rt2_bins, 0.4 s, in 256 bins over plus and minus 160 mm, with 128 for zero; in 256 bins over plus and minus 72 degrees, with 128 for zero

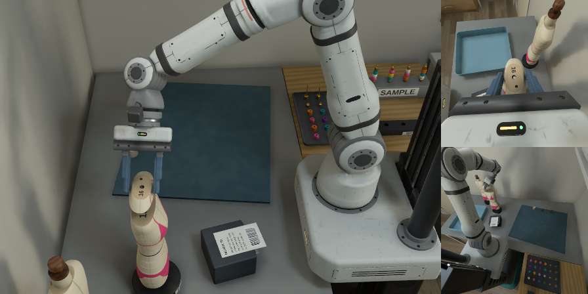R 538 163 358, 7 66 -75, 100 -3 7, 48. Base. Camera 404 871 1153, -2 -72 -70, -100 4 0

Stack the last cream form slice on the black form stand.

0 129 126 101 134 134 128 153 128 128 128
